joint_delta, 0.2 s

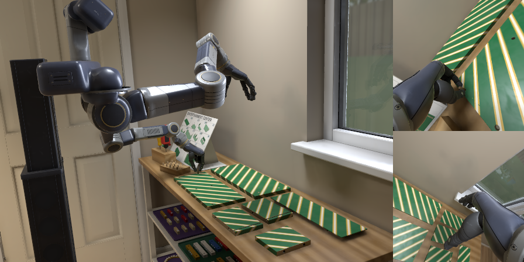R joints -5 99 -63 58 50 -98 53, 595 63 1179, 0 0 -100, 100 0 0, 96, tips 15 -12 123, 21 106 124, 4 106 125, -13 107 122, -28 104 102. L joints 71 48 -70 67 65 -55 -35, 541 420 802, 2 0 -100, -96 29 -2, 1, tips 15 -35 125, 16 -57 125, 6 -45 63, -10 -43 56, -22 -41 51. Torso joints 590. Base. Camera -3 -1159 1330, 32 93 -20, 94 -34 -6

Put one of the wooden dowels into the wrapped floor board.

L501500500500500500499506t500505500i499495500m500502503r500502504l500500503 B500500500
